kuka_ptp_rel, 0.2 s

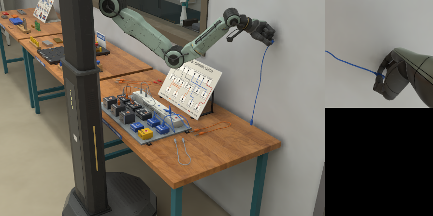R joints 48 48 88 31 -77 -90, 680 -523 501, 47 -69 -55, 84 54 4, 0, tips 22 43 127, 25 68 131, 8 54 76, -14 52 67. Torso joints 696. Base. Camera -783 -1843 1078, 48 76 -44, 85 -53 1

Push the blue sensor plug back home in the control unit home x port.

GRIP(0.4)
